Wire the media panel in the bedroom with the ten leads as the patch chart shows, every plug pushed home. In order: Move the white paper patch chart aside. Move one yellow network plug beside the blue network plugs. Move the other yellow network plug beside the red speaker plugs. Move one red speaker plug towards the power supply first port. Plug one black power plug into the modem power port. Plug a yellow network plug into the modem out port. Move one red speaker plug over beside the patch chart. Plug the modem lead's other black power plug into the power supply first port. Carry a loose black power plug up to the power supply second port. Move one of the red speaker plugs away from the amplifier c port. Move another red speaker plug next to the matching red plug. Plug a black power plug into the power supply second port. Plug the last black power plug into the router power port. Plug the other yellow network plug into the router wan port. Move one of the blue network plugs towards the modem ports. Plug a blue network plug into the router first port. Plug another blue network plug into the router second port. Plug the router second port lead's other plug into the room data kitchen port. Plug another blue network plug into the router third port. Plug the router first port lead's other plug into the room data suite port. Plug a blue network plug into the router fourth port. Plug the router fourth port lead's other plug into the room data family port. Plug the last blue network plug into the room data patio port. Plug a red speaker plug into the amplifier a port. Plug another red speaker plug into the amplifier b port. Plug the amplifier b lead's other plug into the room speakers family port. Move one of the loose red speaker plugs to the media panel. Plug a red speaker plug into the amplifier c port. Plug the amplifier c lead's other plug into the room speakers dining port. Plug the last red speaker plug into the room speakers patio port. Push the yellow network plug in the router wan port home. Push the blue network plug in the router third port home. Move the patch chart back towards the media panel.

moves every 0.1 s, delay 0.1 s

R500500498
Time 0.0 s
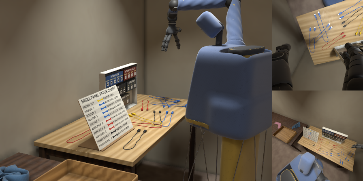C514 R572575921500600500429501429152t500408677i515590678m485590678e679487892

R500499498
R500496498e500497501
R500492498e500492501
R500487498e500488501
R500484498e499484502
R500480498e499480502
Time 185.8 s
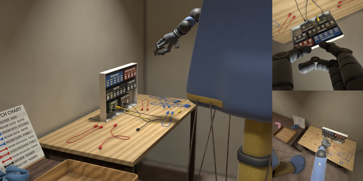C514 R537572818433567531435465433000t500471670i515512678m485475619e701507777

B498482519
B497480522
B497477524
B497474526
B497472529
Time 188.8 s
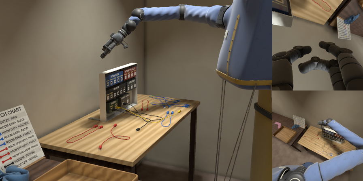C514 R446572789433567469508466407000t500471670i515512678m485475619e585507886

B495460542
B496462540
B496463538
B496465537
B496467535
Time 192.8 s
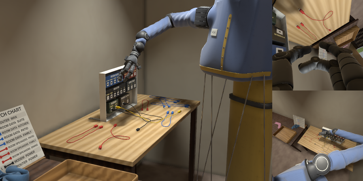C514 R483614795460570440550462422000t500471670i515512678m485475619e579524929

R533533544500497498500e555501510
R531535545500497498500e551499508
R529534546500497498500e545497505
R526534548500497498500e539496503
R524534549500497498500e533494502
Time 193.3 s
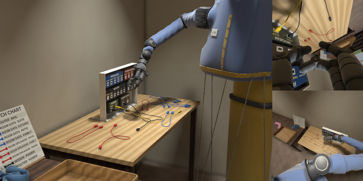C514 R497630816465571438552460425000t500471670i515512678m485475619e600524933

R521535549500497498500e525495501
R519535550501498498500e519496501
R516533551501498498500e513494500
R515534552500497498500e507497500
R511533553500497498500e497495500
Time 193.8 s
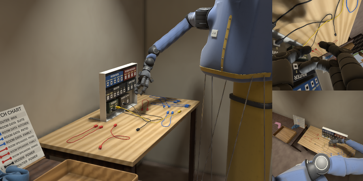C514 R508649846471571436555458428000t500471670i515512678m485475619e615520933

R508536553501497498500e491500500
R505535552501498498500e486501500
R503537548501498498500e482505499
R501537535
R500535520
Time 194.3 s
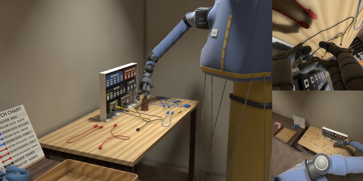C514 R511669872476572435557456430000t500471670i515512678m485475619e608523933

R500528507
R501519501501500500500
R501509499
hold
hold
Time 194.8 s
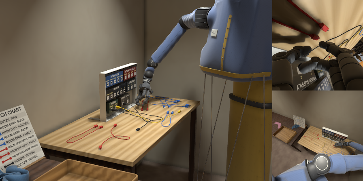C514 R511677874476572435557456430000t500471670i515512678m485475619e602526933

hold
hold
R500501499
R500502499
hold
hold
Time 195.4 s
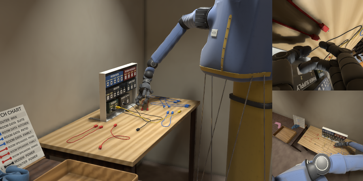C514 R511678874476572435557456430000t500471670i515512678m485475619e602526933

R500500499
hold
hold
R500500499
R500499498
hold
R500500499
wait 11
R502505498e500505499
R502509498501501500500e502511499
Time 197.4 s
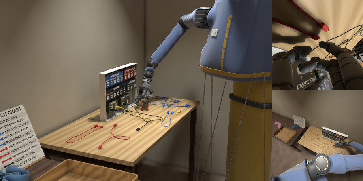C514 R511678874476572435557456430000t500471670i515512678m485475619e602527933

R498507504502502501500e516522499
R496504509503502501500e533536497
R497501508502502500500e542547493
R501503502e538553489
R504505495500500499500e532555486
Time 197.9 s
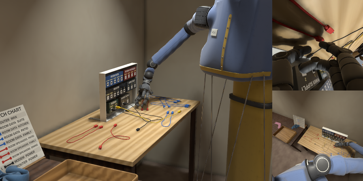C514 R510680876473574438555459427000t500471670i515512678m485475619e615540931

R506507490499499499500e526555483
R504507490498498499500e512538487
R503508494e500518494
Ri500503502
R498504499501500500500
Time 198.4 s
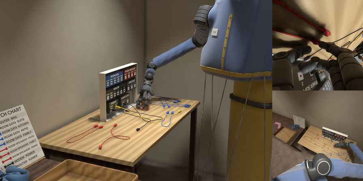C514 R512683872475572435555456429000t500471670i515513678m485475619e627562925

Ri500500501
R501500499i500499499
Ri500498499
hold
hold
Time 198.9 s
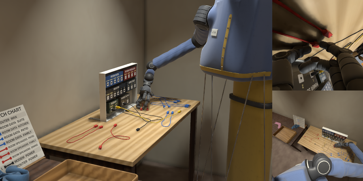C514 R512684873475573436555457429000t500471670i515513678m485475619e627562925

R500501499
R500502499
hold
hold
R500500498499501500500t500503496
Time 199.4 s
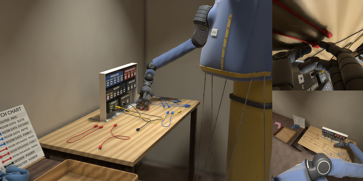C514 R512684873475573436556457429000t500471670i515512678m485475619e627562925

Rt500502496
R500501499t500502497
Rt500499501
Rt500498503
Rt500498503
Rt500499502
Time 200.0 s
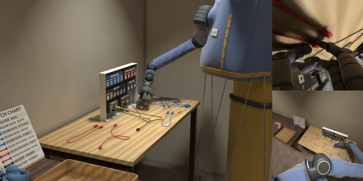C514 R512684872474572436555456429000t500472670i515512678m485475619e628563925

R499501498
R499501498501500500500
R499501498t500502497
Rt500502496
Rt500503496
Rt500499501
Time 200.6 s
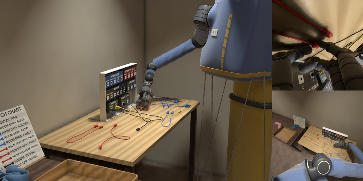C514 R511684872474573436555457429000t500474667i515512678m485475619e627563925

Rt500498503
R500501498500499500500
Rt500498502
hold
Rt500501499
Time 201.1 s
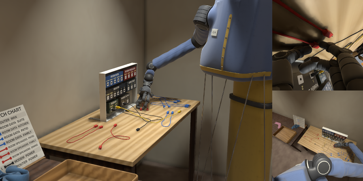C514 R511684872475572436555456429000t500473669i515512678m485475619e627562925

Rt500503496
Rt500501496
R500501499t500500499
R500501498t500498503
R499502498t500498504
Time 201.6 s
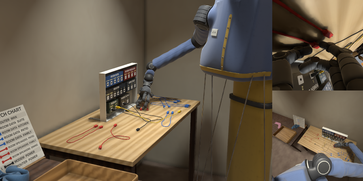C514 R511685872475572436555456429000t500474666i515512678m485475619e626563925

Rt500498503
Rt500499501
Rt500499499
R500502498t500500496
Rt500499496
Rt500499496i500483491
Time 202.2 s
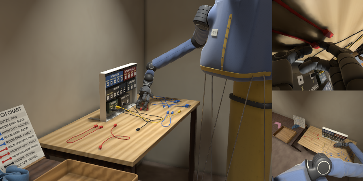C514 R511685872475573436556457429000t500474667i515512678m485475619e626563925

Rt500499501i500478488
Rt500499504
Rt500502505
Rt500506503
Rt500508501
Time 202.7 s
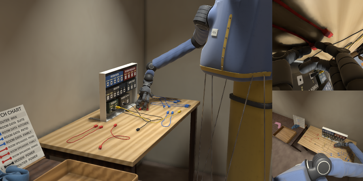C514 R511685871475572436555456429000t500472667i515501672m485475619e626563925

Rt500510499i500489494
Rt500510496
Rt500508494
Rt500505495
hold
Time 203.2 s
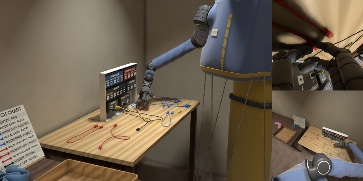C514 R511685872475573436556457429000t500475667i515503673m485475619e626563925

hold
hold
R500501499
R500500499
hold
Rt500498504
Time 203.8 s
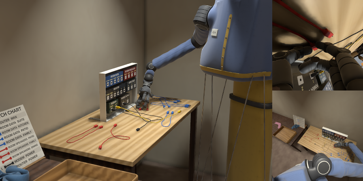C514 R511685872475572436555456429000t500474666i515503673m485475619e626563925

Rt500499503
Rt500501502
Rt500509499i500495495
Rt500517495i500487490
Rt500522491
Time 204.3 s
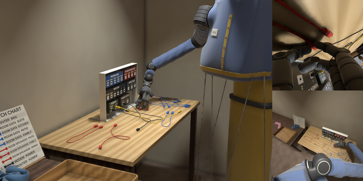C514 R511685872475573436556457429000t500474669i515503672m485475619e626563925

Rt500522491
Rt500520491
Rt500517491
Rt500513492
hold
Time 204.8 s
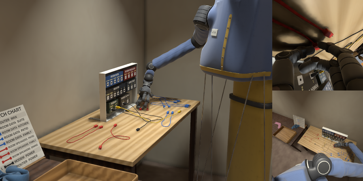C514 R511685871475572436556456429000t500481667i515509673m485475619e626563925

hold
hold
R500492499
R501483500500501500500
R503475504500503500500e513492501
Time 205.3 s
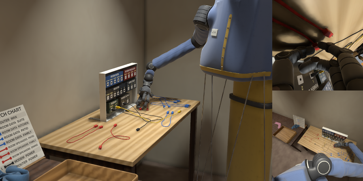C514 R511682872475572436555457429000t500481667i515508673m485475619e628561925

R505472511500506500500e523493499
R509474524500513500500
R514479537499520500500
R517484544499524500500
R517486545500525501500e548488490
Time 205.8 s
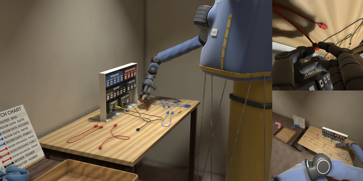C514 R514671882464573442541456420000t500481667i515508673m485475619e644559923

R516487545500524501500e538469497
R515487544500524501500e530458501
R515487544500525500500e525457501
R515487544500525501500e522458500
R514487544500526501500e517459500
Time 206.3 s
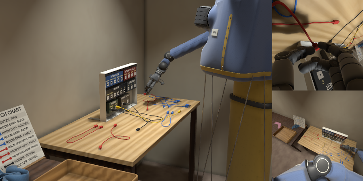C514 R522663906443573462503456410000t500481666i515508673m485475619e664543921

R512489544500527501500e508461502
R502493542501527501500e495465506
R492498541501526501500e481474510
R480502541501526501500e470483513
R474506541501527501500e471500511
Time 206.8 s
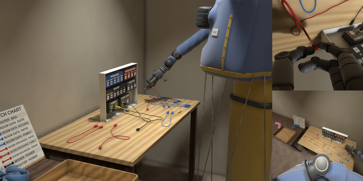C514 R524658933432573494459456420000t500481667i515508673m485475619e662521925

R472506540501527501500e477518507
R472505540501527500500e481529504
R472505539501527500500e475529505
R471505539501527500500e469528506
R474508541501527500500e467531505
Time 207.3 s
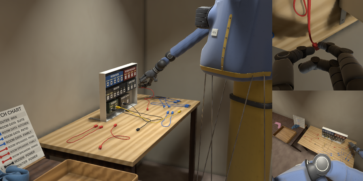C514 R511661954435573523430456444000t500481667i515508673m485475619e653530927

R476510542501527499500e464532504
R482513544501528499500
R486515544502527500500
R489518544502526499500
R491520541501525499500
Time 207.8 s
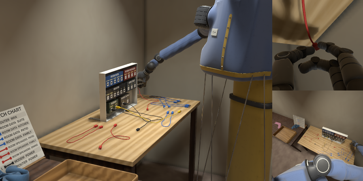C514 R501668980455573552411456486000t500481667i515508673m485475619e634548928

R493524530501519499500e464535495
R496526517501511499500e473530494
R498522506e484526493
R499517501e490520494
R501513499500501500500e492513496
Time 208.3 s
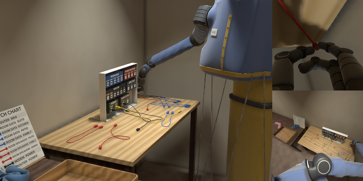C514 R499680991469573561410457506000t500481667i515508673m485475619e624562925

R500509498
hold
hold
hold
Rt500489503i500505502
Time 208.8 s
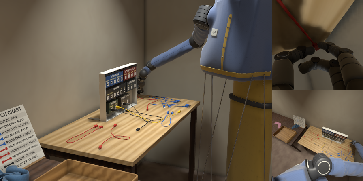C514 R499683991469573561410457507000t500481667i515508673m485475619e623563925

Rt500481504i500509506
Rt500477503
Rt500489501i500506505
Rt500503500i500499500
Rt500510500i500496499
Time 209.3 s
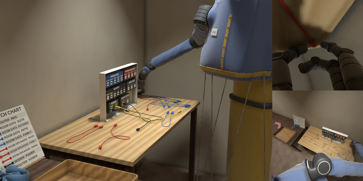C514 R499683991470573561410457507013t500461670i515517680m485475619e623563925

Rt500509500
hold
hold
R500486498
R501472495500498500500e509490503
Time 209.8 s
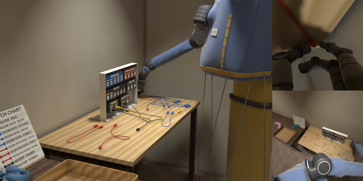C514 R499681991470573561410457507001t500471670i515513678m485475619e624562925

R506465483500491500500e526486502
R512468471500483500500e537478502
R517479460500476500500e540470502
R519492454499472500500e536469501
R519500451499470499500e531471500
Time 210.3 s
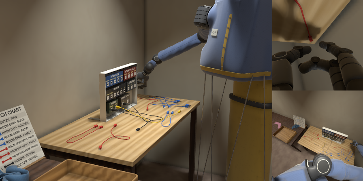C514 R504668978455573551411457484001t500471670i515513678m485475619e639552926

R517502451499469499500e527474499
R515501451498469500500
R516501451498469500500
R515501452498469500500
R514501452499469499500
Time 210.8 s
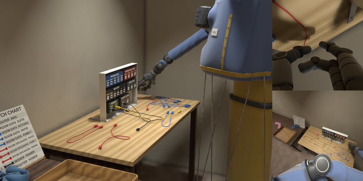C514 R512667953436574520431457441000t500471670i515513678m485475619e653537926

R512501453499469499500
R511502453498469499500e487479506
R510502454498469499500
R509501454499469499500
R508501454499469499500
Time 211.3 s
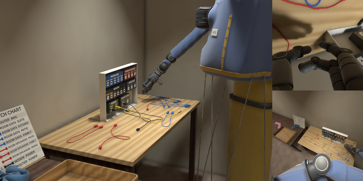C514 R518667926437576481475458413000t500471670i515513678m485475619e647522929

R506501454499469498500
R505501454499469498500
R504501454499469498500e449482508
R504501454499469498500
R503501455499469499500
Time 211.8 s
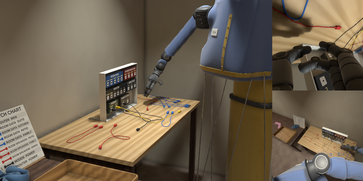C514 R522667903458577452523457412000t500471670i515513678m485475619e625510933

R502502455499469499500
R500501455500469498500
R499502455500469498500e431495495
R499505456500470498500e435500493
R499514464500475499500
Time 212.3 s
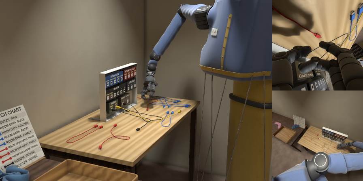C514 R523667883487577438561457433000t500471670i515513678m485475619e599505932

R500525474500482499500
R500526486500490499500
R500521494
R501512499
hold
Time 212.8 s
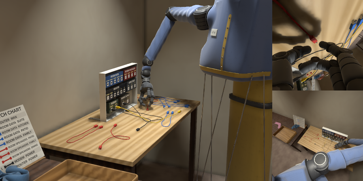C514 R522678873502577437573456448000t500471670i515513678m485475619e576510929

hold
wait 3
R501500500
hold
hold
hold
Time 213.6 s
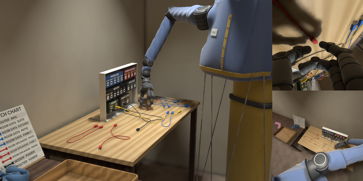C514 R523678874502578437573456448000t500471670i515513678m485475619e575510928

R501505499
R502509498500501501500
R502511498e487505496
R501510499500501500500e485503496
R501508499500501500500e484502495
R501505499e488501496
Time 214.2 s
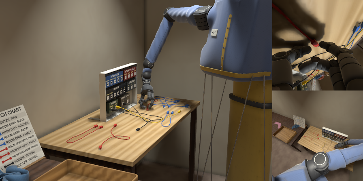C514 R523682873501578437573456448000t500471670i515513678m485475619e571512927

R502503499e491501497
Rt500502499e497502499
Rt500504496
Rt500502496
Rt500502497
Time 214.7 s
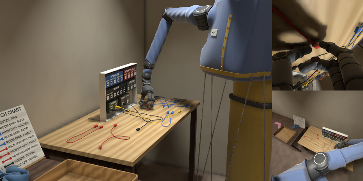C514 R523684873500578437573457447000t500474667i515513678m485475619e569512926

R500501499t500498502
R500501499499501500500t500498503e492502497
Rt500497504e491500497
hold
Rt500499500
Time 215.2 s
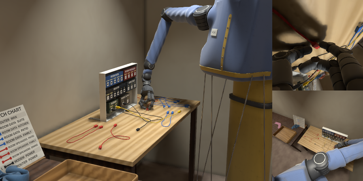C514 R523683873500577436573456447000t500473669i515513678m485475619e567511926

Rt500501497
Rt500500496i500489494
Rt500501496i500480489
Rt500499501i500481489
Rt500500503i500480487
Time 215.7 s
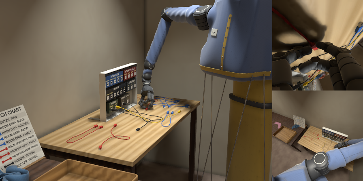C514 R523684873500577436572456447000t500473665i515502672m485475619e567511926

Rt500503503i500478485
Rt500507501i500478485
Rt500511498i500478484
Rt500515494
R501502499500500499500t500515493
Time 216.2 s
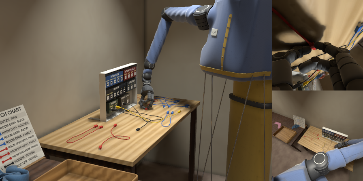C514 R523683873500577436573456447000t500471669i515499670m485475619e567511926

hold
hold
R501492499
R501484501
R502476506500503500500
